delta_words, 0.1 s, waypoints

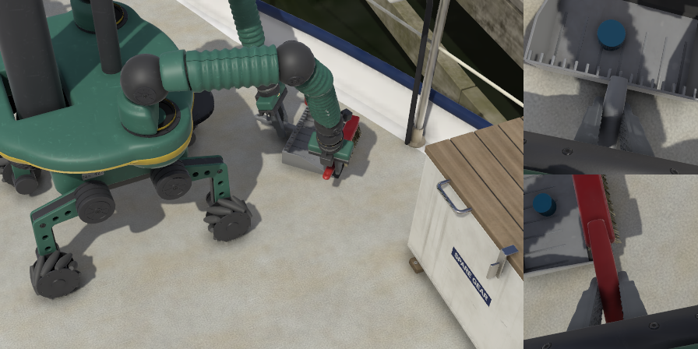R 198 1651 1584, 12 94 31, 93 0 -36, 22. L 69 1708 1793, 30 95 -11, -37 0 -93, 22. Base. Camera 1736, 0 73 69, 100 0 0

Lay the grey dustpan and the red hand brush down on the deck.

R right 63 down 6 near 35 tipaway 1 cw 1 tipright 1 close 21 L down 1 away 1 tipleft 1 close 22 B501499500
